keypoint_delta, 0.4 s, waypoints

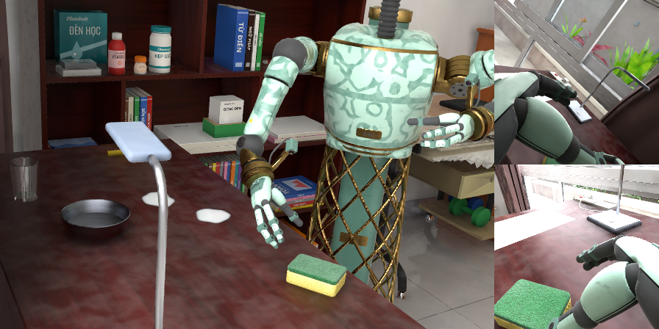R 117 482 1007, 65 67 -35, -45 -4 -89, 81, tips 13 -10 103, 18 89 104, 3 90 105. L 340 288 1066, -99 15 -1, -1 -2 100, 81, tips 13 10 103, 18 -89 104, 3 -89 105. Camera 567, 3 34 94, 100 -9 0

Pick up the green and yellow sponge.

R515516491501500498499500499t500500500 L500500500500500500500500500
